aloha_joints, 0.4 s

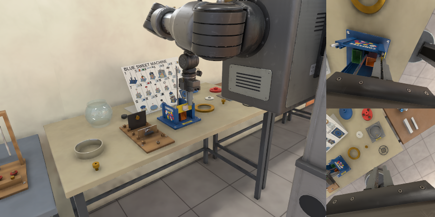R joints 149 55 -127 128 -82 21 -6, 424 -401 383, 19 -8 -98, -34 -94 1, 14. L joints 97 -10 -121 75 -61 14 -93, 522 -26 106, -1 1 -100, -100 0 1, 3. Torso joints 741. Base. Camera -278 620 497, 79 -48 -37, -54 -84 -7
[1.685, -0.175, -2.107, 1.314, -1.066, 0.250, -1.622, 0.03, 2.601, 0.961, -2.222, 2.232, -1.432, 0.359, -0.102, 0.13, 0.741, 0.000, 0.000, 0.000]

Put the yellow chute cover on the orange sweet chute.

[1.589, -0.199, -2.164, 1.235, -1.017, 0.206, -1.657, 0.00, 2.601, 0.961, -2.222, 2.233, -1.432, 0.359, -0.102, 0.13, 0.741, 0.000, 0.000, 0.000]
